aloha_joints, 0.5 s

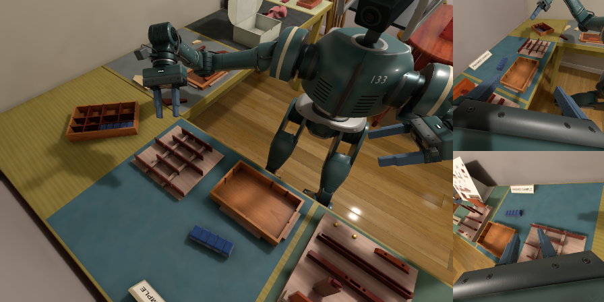R joints 26 68 15 103 -86 86 -2, 470 -410 221, 64 43 -63, 40 -89 -21, 37. L joints 54 50 -16 136 -79 77 -14, 345 102 258, 29 -82 -50, -94 -15 -29, 110. Torso joints 267. Base. Camera 809 -58 655, -55 -27 -79, -48 88 3
[0.944, 0.880, -0.271, 2.370, -1.375, 1.342, -0.252, 1.00, 0.453, 1.180, 0.254, 1.801, -1.507, 1.501, -0.031, 0.33, 0.267, 0.000, 0.000, 0.000]

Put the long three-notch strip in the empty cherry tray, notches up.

[0.942, 0.879, -0.271, 2.369, -1.374, 1.342, -0.256, 1.00, 0.966, 0.973, -0.266, 1.203, -1.581, 1.767, -0.915, 0.18, 0.267, 0.000, 0.000, 0.000]
